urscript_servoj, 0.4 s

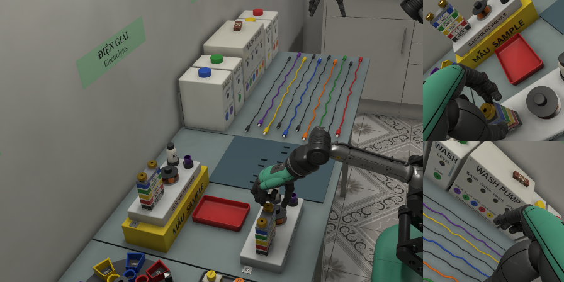R joints 130 62 -76 96 -93 97 -147, 519 -297 338, 0 0 -100, 100 0 0, 96, tips 15 -12 123, 21 106 124, 4 106 125, -13 107 122, -28 104 102. L joints 101 90 -73 84 93 -70 -9, 508 565 150, 0 0 -100, -100 2 0, 33, tips 14 -24 125, 24 -69 125, 6 -75 126, -10 -40 66, -22 -39 60. Torso joints 183. Base. Camera 291 1412 929, 34 -76 -56, -93 -35 -8
servoj([2.2708, 1.0822, -1.3201, 1.6733, -1.6282, 1.6979, -2.5627]) # right
rq_move(0) # right
set_thumb([0.015, -0.012, 0.123]) # right
set_index([0.021, 0.106, 0.124]) # right
set_middle([0.004, 0.106, 0.125]) # right
set_ring([-0.013, 0.107, 0.122]) # right
set_little([-0.028, 0.104, 0.102]) # right
servoj([1.7607, 1.5791, -1.2689, 1.4589, 1.6284, -1.2177, -0.1493]) # left
rq_move(166) # left
set_thumb([0.014, -0.024, 0.125]) # left
set_index([0.024, -0.069, 0.125]) # left
set_middle([0.006, -0.075, 0.126]) # left
set_ring([-0.010, -0.040, 0.066]) # left
set_little([-0.022, -0.039, 0.060]) # left
set_torso([0.183])
set_base([0.000, 0.000, 0.0000])

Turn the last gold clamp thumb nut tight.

servoj([2.2725, 1.0787, -1.3198, 1.6751, -1.6288, 1.7000, -2.5585]) # right
servoj([1.7541, 1.4395, -1.2405, 1.2307, 1.6204, -1.2376, -0.2509]) # left
rq_move(174) # left
set_index([0.024, -0.069, 0.126]) # left
set_middle([0.006, -0.069, 0.125]) # left
set_ring([-0.010, -0.040, 0.065]) # left
set_little([-0.021, -0.039, 0.060]) # left
set_base([-0.001, 0.000, -0.0001])
